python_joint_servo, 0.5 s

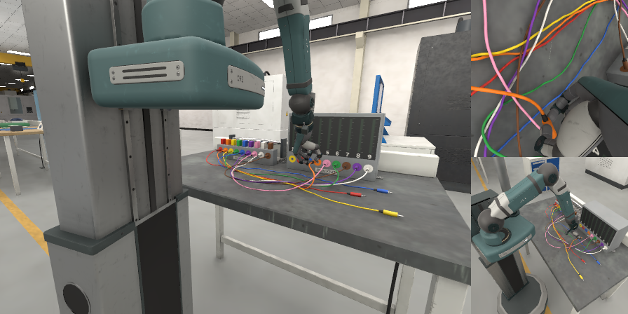R joints -72 56 102 -5 -95, 265 521 77, 69 19 -70, -69 44 -57, 2, tips 18 34 107, 19 57 108, 7 45 62. Torso joints 820. Base. Camera 261 -334 260, -34 92 -20, 94 35 0
arm.servo_j([-1.258, 0.983, 1.786, -0.083, -1.652])
arm.gripper.move(0.002)
arm.move_thumb(0.018, 0.034, 0.107)
arm.move_index(0.019, 0.057, 0.108)
arm.move_middle(0.007, 0.045, 0.062)
torso.move(0.820)
base.move(0.000, 0.000, 0.000)

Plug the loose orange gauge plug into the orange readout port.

arm.servo_j([-1.309, 1.156, 1.446, 0.154, -1.854])
arm.gripper.move(0.000)
arm.move_thumb(0.019, 0.043, 0.102)
arm.move_index(0.020, 0.050, 0.103)
